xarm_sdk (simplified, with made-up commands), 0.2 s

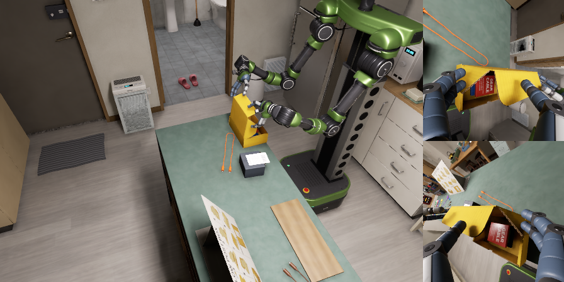R 631 -154 1065, 53 61 -59, 29 -78 -56, 95, tips 0 -57 145, 12 55 146, -12 56 147. L 643 70 1070, 38 -58 -72, -6 -79 61, 96, tips 0 57 145, 12 -56 147, -12 -56 147. Base. Camera 1232 1171 2064, -22 -69 -69, -95 32 -2
right.set_servo_cartesian([630.8, -153.9, 1065.2, -136.5, -35.8, -9.0])
right.set_gripper_position(643)
right.move_thumb(0.0, -57.0, 145.1)
right.move_index(11.5, 55.3, 146.2)
right.move_middle(-11.5, 55.7, 146.5)
left.set_servo_cartesian([642.7, 69.7, 1069.9, 139.7, -19.9, 11.7])
left.set_gripper_position(646)
left.move_thumb(0.0, 57.2, 145.2)
left.move_index(11.5, -55.6, 146.7)
left.move_middle(-11.5, -56.0, 146.6)
base.move(0.0, 0.0, 0.0)

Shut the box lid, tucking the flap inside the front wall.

right.set_servo_cartesian([626.8, -137.3, 1057.7, -138.0, -34.3, -11.7])
right.set_gripper_position(645)
right.move_thumb(0.0, -57.1, 145.0)
right.move_index(11.5, 55.7, 146.2)
right.move_middle(-11.5, 55.4, 147.1)
left.set_servo_cartesian([646.4, 57.9, 1064.0, 138.5, -10.8, 18.8])
left.set_gripper_position(650)
left.move_thumb(0.0, 57.5, 145.2)
left.move_index(11.5, -56.1, 146.6)
left.move_middle(-11.5, -55.7, 147.3)
base.move(0.0, -0.1, 0.0)
